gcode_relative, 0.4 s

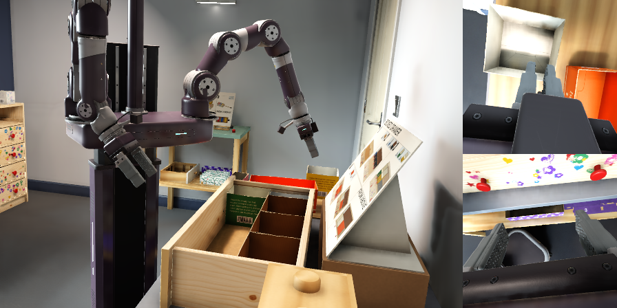R 297 -110 191, 42 49 -76, 75 -66 0, 94. L 183 631 175, 30 30 -90, 70 -72 -1, 14. Base. Camera 1322 -538 498, -81 55 -21, 55 83 6

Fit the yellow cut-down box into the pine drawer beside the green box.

T1 G91 G1 X-0.1 Y-0.6 Z0.0 A0.1 B0.1 C0.0 S94.0
T2 G91 G1 X-0.2 Y-0.6 Z0.4 A0.1 B0.1 C0.0 S14.2
M100 (base) 19.9 -27.8 0.0
